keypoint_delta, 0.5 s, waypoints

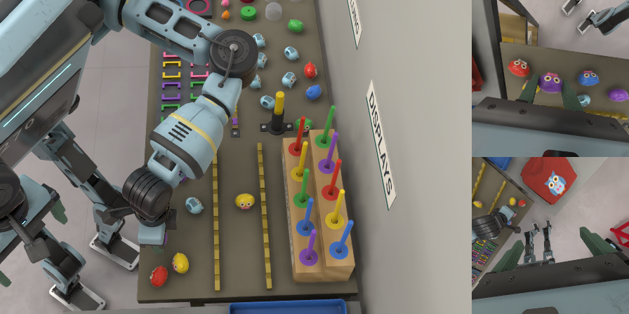R -301 809 340, 0 100 0, -56 0 -83, 110. L -157 1145 503, 0 100 0, 6 0 100, 43. Camera 1206, 0 85 53, 100 0 0

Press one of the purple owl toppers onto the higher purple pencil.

R500500500501500501500500501 L637384558497500496502500505
